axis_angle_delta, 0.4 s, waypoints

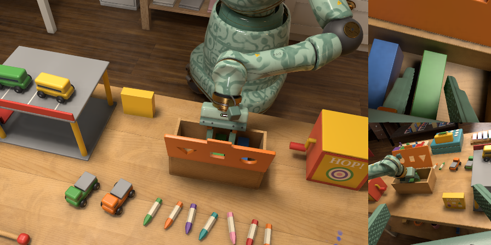R 498 50 370, 33 86 -39, 92 -39 -9, 110. L 535 524 64, 34 38 -86, 75 -66 0, 41. Camera 882 902 780, -35 -54 -77, -85 52 2

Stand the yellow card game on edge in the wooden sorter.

right position: 0.0 -0.1 0.0
left position: 1.3 -3.6 5.0; rotation: -0.05 0.06 -1.00 12.9
